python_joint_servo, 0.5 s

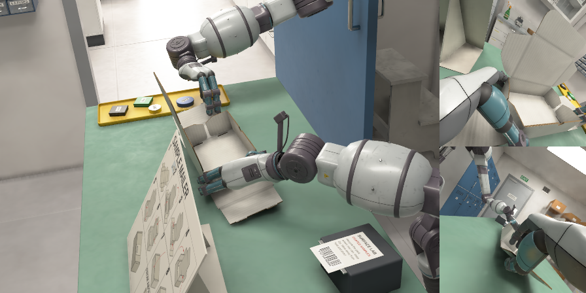R joints 42 54 -40 61 139 -88 -104, 609 -416 925, 3 62 -79, 2 79 62, 37, tips 22 29 153, 30 86 154, 6 87 154. L joints 40 28 -54 95 50 -35 72, 662 -112 910, -11 -86 -50, -98 1 19, 119, tips 24 18 148, 29 -143 145, 6 -142 147. Torso joints 566. Base. Camera 1037 1036 1675, -25 -83 -50, -94 34 -9
right.servo_j([0.732, 0.941, -0.699, 1.063, 2.428, -1.536, -1.811])
right.gripper.move(0.037)
right.move_thumb(0.022, 0.029, 0.153)
right.move_index(0.030, 0.086, 0.154)
right.move_middle(0.006, 0.087, 0.154)
left.servo_j([0.706, 0.486, -0.947, 1.655, 0.870, -0.608, 1.248])
left.gripper.move(0.119)
left.move_thumb(0.024, 0.018, 0.148)
left.move_index(0.029, -0.143, 0.145)
left.move_middle(0.006, -0.142, 0.147)
torso.move(0.566)
base.move(0.000, 0.000, 0.000)

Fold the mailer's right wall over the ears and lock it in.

right.servo_j([0.819, 0.959, -0.733, 1.238, 2.355, -1.413, -1.625])
right.move_thumb(0.021, 0.029, 0.153)
right.move_index(0.030, 0.087, 0.154)
left.servo_j([0.629, 0.487, -0.933, 1.669, 0.736, -0.453, 1.192])
left.move_thumb(0.022, 0.000, 0.152)
left.move_index(0.029, -0.132, 0.150)
left.move_middle(0.005, -0.137, 0.148)
